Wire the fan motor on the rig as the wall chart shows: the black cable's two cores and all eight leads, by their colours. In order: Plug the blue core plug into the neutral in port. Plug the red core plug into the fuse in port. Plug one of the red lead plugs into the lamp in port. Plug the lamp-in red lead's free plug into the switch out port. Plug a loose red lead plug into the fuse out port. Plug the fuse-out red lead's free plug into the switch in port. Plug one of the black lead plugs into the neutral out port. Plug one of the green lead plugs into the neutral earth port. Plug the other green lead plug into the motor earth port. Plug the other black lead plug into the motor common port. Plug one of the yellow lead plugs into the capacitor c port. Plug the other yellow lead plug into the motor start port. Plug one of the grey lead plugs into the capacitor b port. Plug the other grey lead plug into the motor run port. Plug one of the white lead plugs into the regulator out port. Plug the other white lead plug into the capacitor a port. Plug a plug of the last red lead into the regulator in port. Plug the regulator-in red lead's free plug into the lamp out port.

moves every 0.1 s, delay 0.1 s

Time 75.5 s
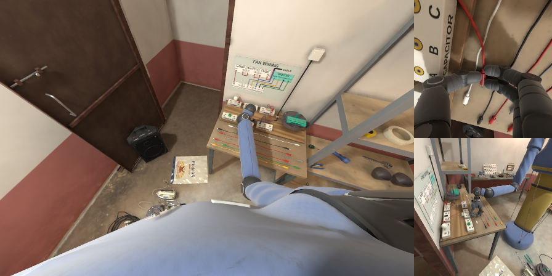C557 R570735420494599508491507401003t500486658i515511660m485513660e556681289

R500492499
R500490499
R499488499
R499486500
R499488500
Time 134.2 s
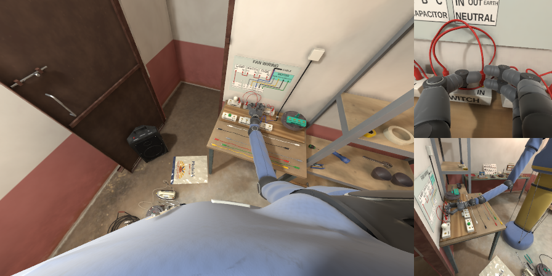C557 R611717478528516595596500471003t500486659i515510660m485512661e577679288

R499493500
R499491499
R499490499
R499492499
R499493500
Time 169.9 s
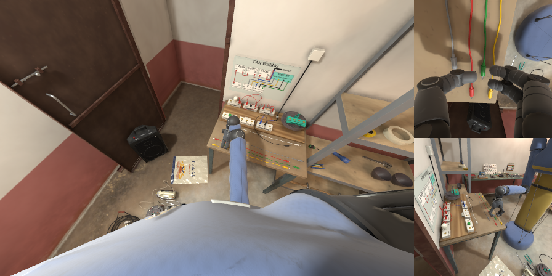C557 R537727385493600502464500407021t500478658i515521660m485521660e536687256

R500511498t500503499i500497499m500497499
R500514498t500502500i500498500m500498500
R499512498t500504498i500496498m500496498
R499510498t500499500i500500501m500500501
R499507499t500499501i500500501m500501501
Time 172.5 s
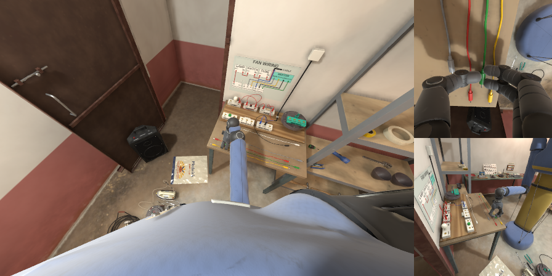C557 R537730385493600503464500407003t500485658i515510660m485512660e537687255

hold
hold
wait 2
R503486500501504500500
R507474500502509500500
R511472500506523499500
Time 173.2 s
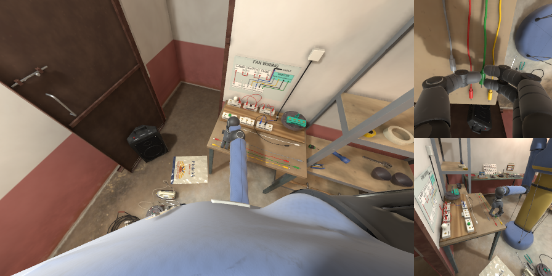C557 R538726385493600504461501408003t500485658i515510660m485512660e536687255

R514477500509537498500
R519481500511544499500e559505481
R522482501512545501500e566502485
R523485501512541502500
R523487502512538502500
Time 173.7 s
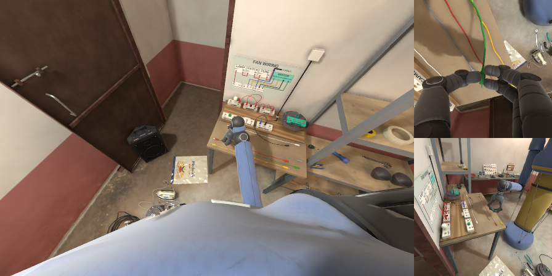C557 R547715386503597523412513455003t500485658i515510660m485512660e566689247

R523489502511535503500
R525489503512533504500
R525490503512532505500
R527491504513532505500
R528492504513532506500
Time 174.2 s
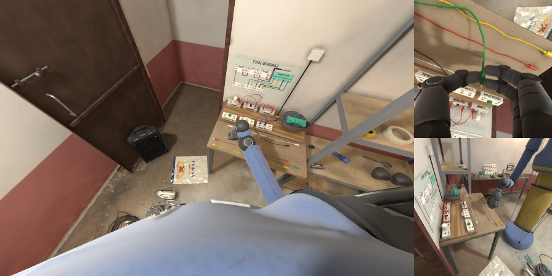C557 R560709388516591537402510518003t500485658i515510660m485512660e602681249

R530492505514531506500
R531493505515531508500
R532493506517532509500
R534494506519533511500
R540494507522534513500
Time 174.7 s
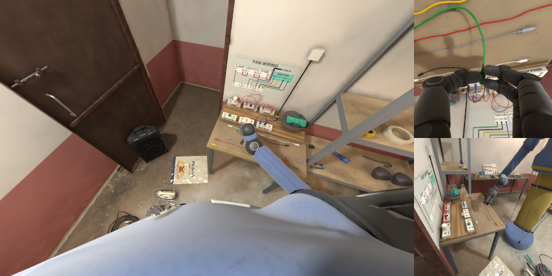C557 R577706392529582549429485569003t500485658i515510660m485512660e636662259

R541496508524535516500e525480503
R541497509526534518500e503500487
R538498509527531519500e486516466
R535500508527527519500e474525452
R534501509527524520500e469525447
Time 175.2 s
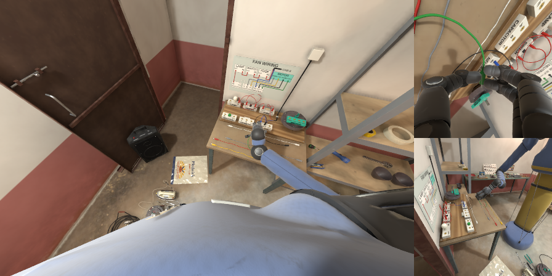C557 R596705396537570561482441578003t500485658i515510660m485512660e640659254

R532503509528521522500e468522446
R532504509528518524500e472517451
R529505509528515526500e477512458
R525505510527512527500e481508465
R522505510526509528500e485504471
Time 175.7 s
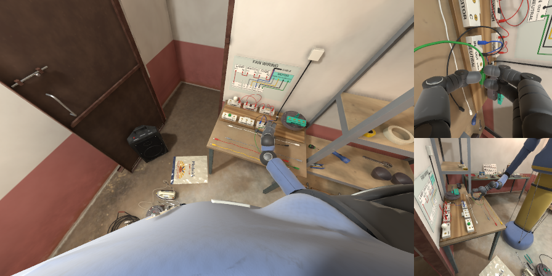C557 R616706404537550578543416533003t500485658i515510660m485512660e624670227

R520506510526506530500e488503476
R518506510526503533500e490503481
R517507510525500535500e491503487
R515508511523497538500e492503494
R512508512521494540500e494503502
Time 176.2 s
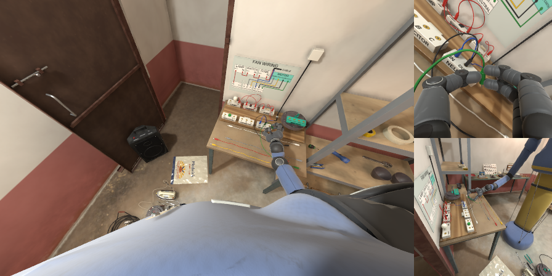C557 R625709411521527594586449495003t500485658i515510660m485512660e618672220

R510508514518492537500e495505512
R508509519513492528500e496505522
R505509522507495517500e498505527
R502506520
R499503513500499502500
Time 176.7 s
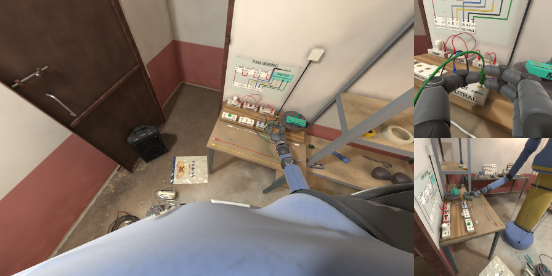C557 R630712420502509600600496498003t500485658i515510660m485512660e616674228

R499500505
hold
hold
hold
hold
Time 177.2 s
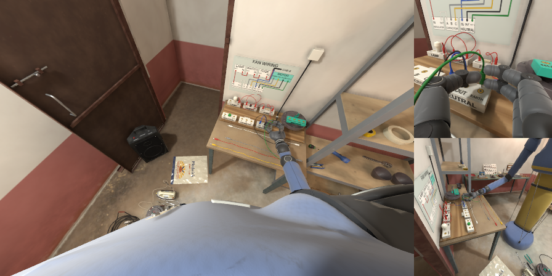C557 R630713423501509600600498499003t500485658i515510660m485512660e616675231

R498501497
R497504496
R498505498
R499504501
R499504502
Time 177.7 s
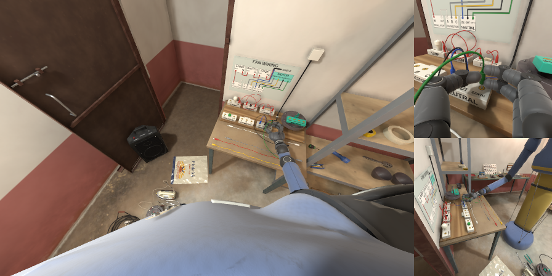C557 R629716423501509600600498499003t500485658i515510660m485512660e615675232

R499503500
hold
hold
hold
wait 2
R499503499
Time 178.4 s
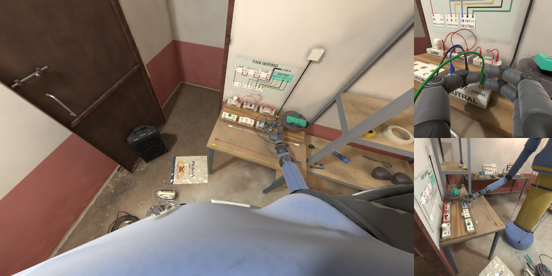C557 R629717423501509600600497499003t500485658i515510660m485512660e614676232

R499506499
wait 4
Rt500504498i500497498m500496498
R499500499t500499500i500499500m500499500
Rt500498500i500502500m500502500
Rt500497500i500503500m500503500
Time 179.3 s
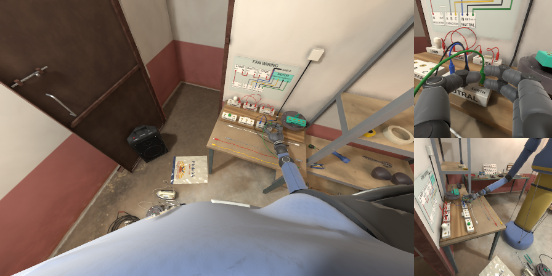C557 R629719423501509600600497499004t500485658i515511660m485513660e614676233

Rt500496500i500505500m500505500
Rt500496500i500507500m500505500
Ri500507500
Ri500506501
hold
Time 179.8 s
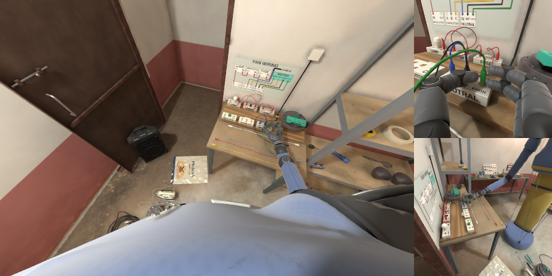C557 R629719423501509600600498499016t500480658i515519660m485518660e614676233

Ri500500501
R500494500i500499500
R500488504
R500487505
Ri500499500
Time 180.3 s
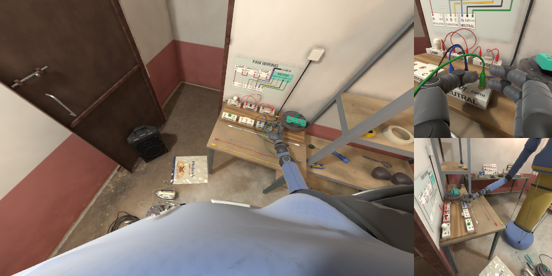C557 R630716425501509600600498499017t500480659i515520660m485519660e614676233

hold
hold
hold
R499499499
hold
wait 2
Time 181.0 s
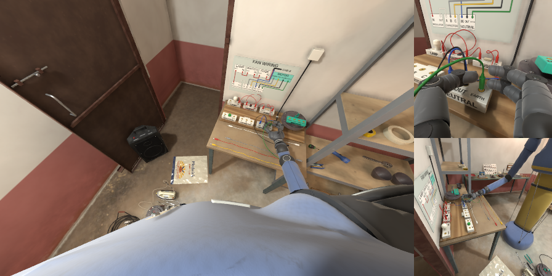C557 R630716425501509600600498499017t500480659i515519660m485519660e614676233

Rt500505500i500495500m500495500
hold
Ri500494500m500495500
Rt500499500i500494500m500498500
Ri500494500m500500499
Ri500494499
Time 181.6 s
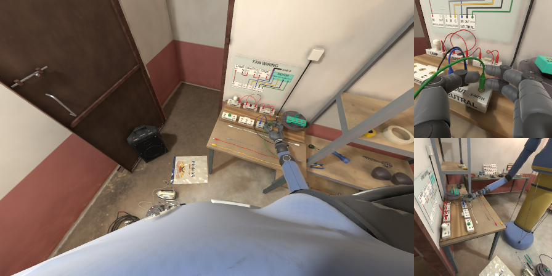C557 R630716425501509600600498499008t500482659i515511661m485515661e614676233

Ri500494499
Ri500494500
Rt500501500i500498500
Rt500508496i500495496m500495497
Rt500513494i500492494m500491496
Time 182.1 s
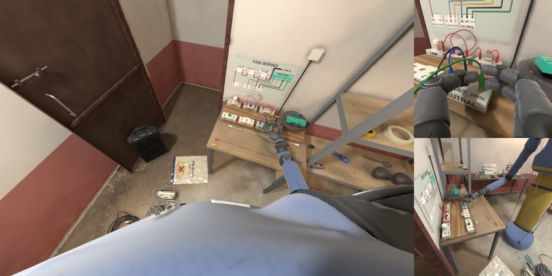C557 R630716425501509600600498499005t500482659i515507661m485514659e614676233

Rt500510495i500493495m500493497
Rt500509495i500492495m500493497
R499499498t500510495i500491494m500491496
R499502498t500512494i500489494m500490496
R499505498i500489493m500489495
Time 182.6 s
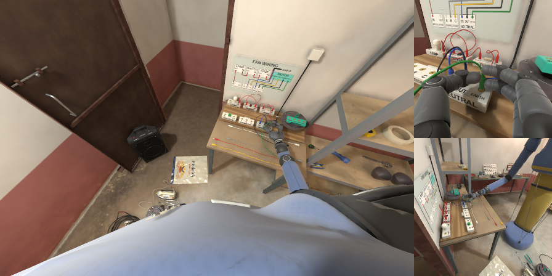C557 R630716425501509600600498499001t500486657i515506660m485513659e614676233

R499508498t500513493i500487493m500488494
R499511498t500512494i500488493
R499511498t500512493
Rt500513493i500487492m500488494
R499504498m500487494
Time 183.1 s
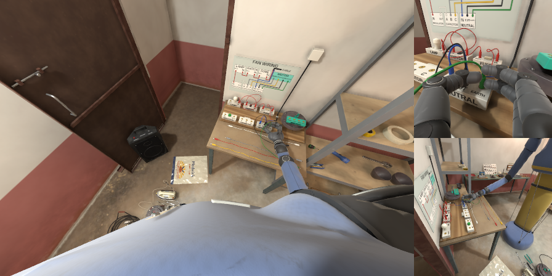C557 R630718425501509600600497499000t500487657i515506661m485512659e614676235

R499499499500500500500t500514492i500486491
R499497499
R499497499
Rt500515491i500485491m500486493
hold
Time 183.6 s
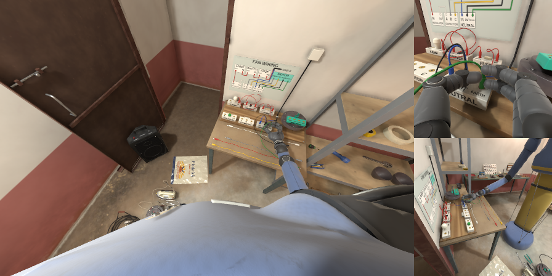C557 R629718424501509600600497499000t500487657i515505661m485512660e614676233

Rt500516490i500485490m500485492
hold
Rt500517489i500484489m500484491
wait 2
Rt500515491i500487491m500486493
Rt500506495i500499495m500495496
Rt500495501i500511499m500505500
Rt500491502i500515499m500508500
Rt500490502i500514500m500509501
Ri500508500m500506501
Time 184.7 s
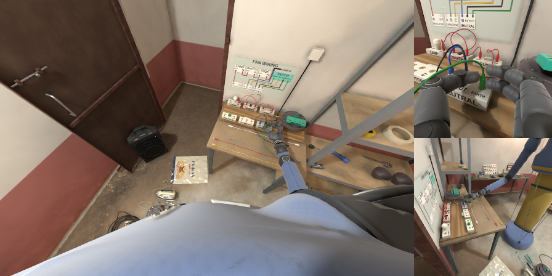C557 R629717424501509600600497499017t500479659i515519660m485519660e613676233

Rt500498500i500503500m500502500
hold
R500497496t500501500i500499500
R500496491
R499493482e506496485
R499490474e507494476
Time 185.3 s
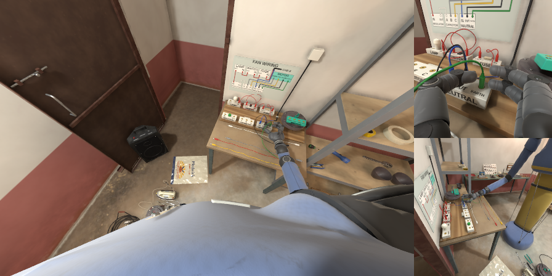C557 R630717422501509600600497499021t500477659i515521660m485521660e614675230

R500485470e507493472
R500479471e507492471
R501475474497505495500e503494471
R502476474489513488500
R503478472483518484500
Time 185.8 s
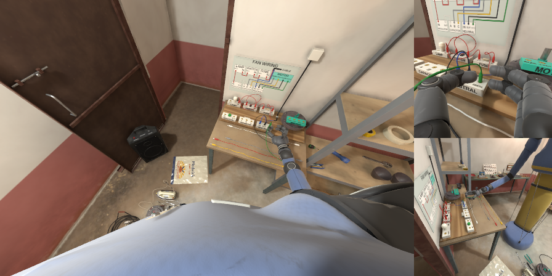C557 R630708408507513599600492494021t500478659i515521660m485521660e615672214

R504479469479519483500
R507481466476517485500
R509483464474515487500e490504499
R513486461472512488500e500501504
R515489458469508490500e512496509
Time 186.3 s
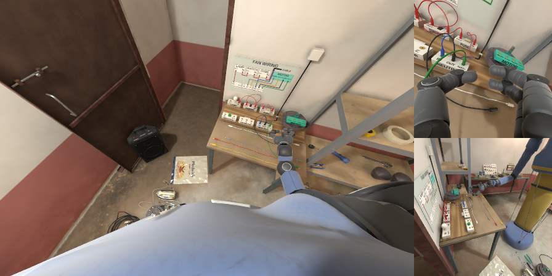C557 R635699390541544580589460477021t500478659i515521660m485521660e610673209

R517493456468504493500
R519496455467499496500
R517499460471496499500
R514499470478495500500
R510502477483495501500
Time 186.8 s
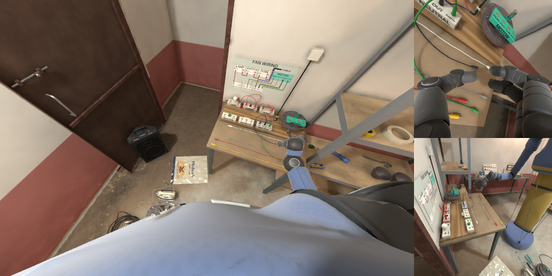C557 R644699368546574549584446503021t500478659i515521660m485521660e611673208

R509502480485494501500
R508503480486494502500
R509504481486492502500
R509507482487491502500
R509507483487490503500
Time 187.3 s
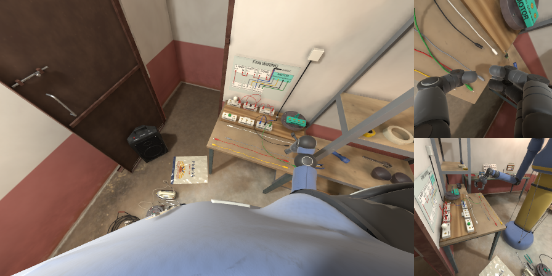C557 R650701357538586533584453527021t500478659i515521660m485521660e577686221

R510508481486488503500e460510540
R512513478483482504500e465507546
R513518476481477506500e477504546
R512520479481475507500e488501545
R511521483483474507500e502499537
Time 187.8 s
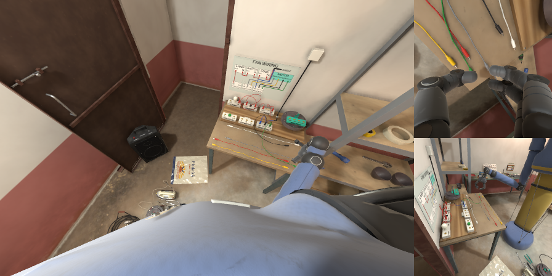C557 R655710345522596517572472563021t500478659i515521660m485521660e557689244

R510523486484473507500e508498531
R507524489486474506500
R505522493489479505500
R503519495493485504500
R501516497
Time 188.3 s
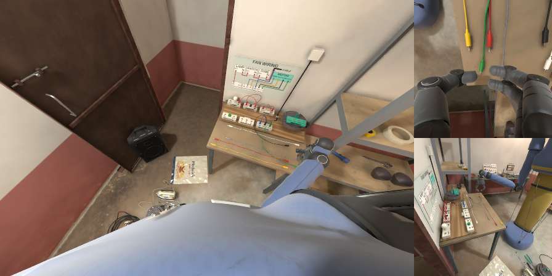C557 R659723338507600499539498592021t500478659i515521660m485521660e561689255

R499512498499498500500
R499506499
hold
hold
hold
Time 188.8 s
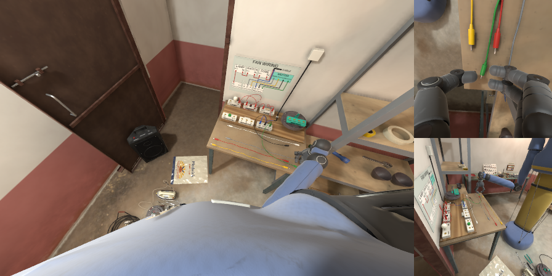C557 R659728338506600497535500593021t500478659i515521660m485521660e562689253

hold
R499502500500506500500t500501499
R498505501500511500500t500506497i500496498m500496498
R498507501500514500500t500502499i500498500m500498500
R499507501500513500500t500506497i500494498m500494498
R499509501500508500500t500500501i500500501m500500501
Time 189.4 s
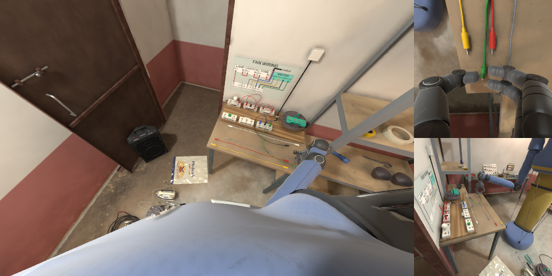C557 R659731339505600496552501586014t500482657i515518659m485518659e564689251

R499510501t500498502i500501501
R499509499
R499507498
hold
R499500499
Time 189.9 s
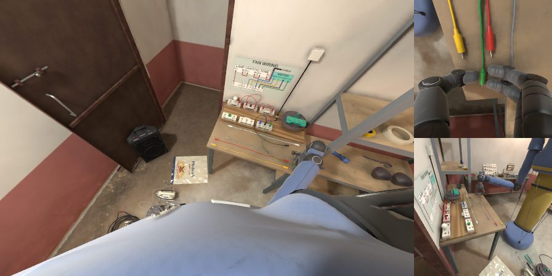C557 R658736339505600496553501585016t500480659i515518660m485519660e565689249

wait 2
Rt500505500i500495500m500496500
hold
Rt500505500m500495500
Rt500504500i500495500m500495500
Rt500503500i500495500m500495500
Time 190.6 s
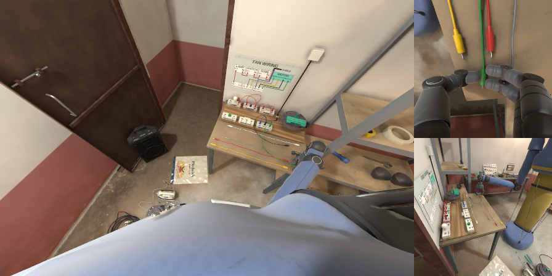C557 R658736339505600496553501585006t500485659i515513660m485514660e565689249

Rt500498500i500495500m500501500
Rt500501498i500500499m500499499
Rt500503498i500499499m500498499
R499497499i500500499
R499495499m500497499
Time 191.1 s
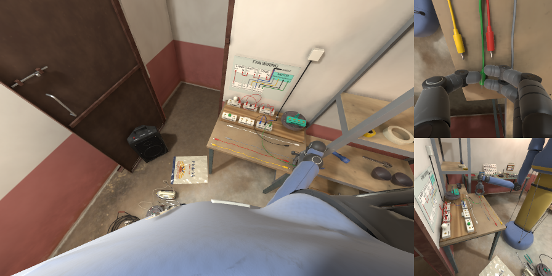C557 R658735339505600496553501585004t500486658i515511660m485513660e564689249

R500493500t500503499i500498499
R500490500m500496499
R499488499t500504498i500497499m500496498
R499486499m500495498
R499488499t500505497i500496498m500495497
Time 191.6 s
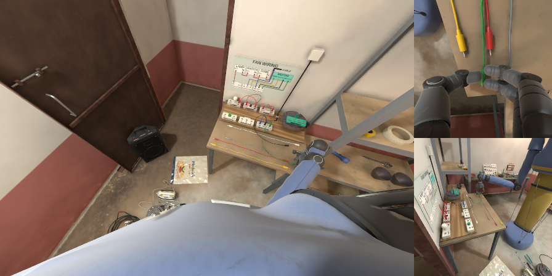C557 R658731339505600496553500585003t500486658i515511660m485513660e564689251

R499492500t500506497m500494497
hold
Ri500495497
Rt500507496i500494497m500493496
R500490500
R500476501
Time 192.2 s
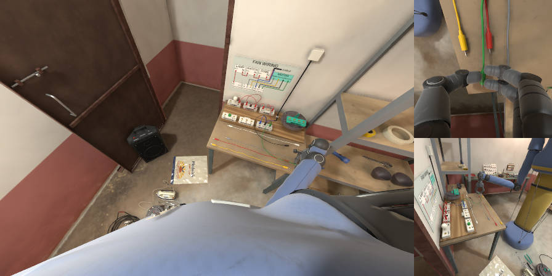C557 R658729339505600496553501585003t500486659i515511660m485513660e564689252

R501465504503506499500
R501462507508517499500
R502464510512525498500
R503466514514528497500
R504469517515528497500
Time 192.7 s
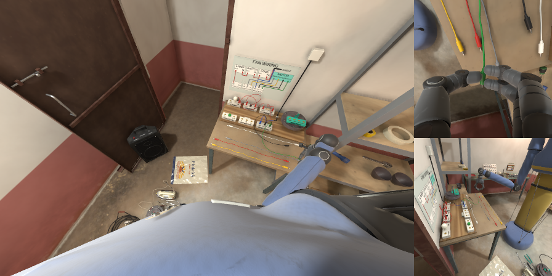C557 R660712343508599507573489567003t500486659i515511660m485513660e561688257

R505471521516528497500
R506474525516527496500
R507476528517526495500
R508479531518525494500
R508481534519525494500
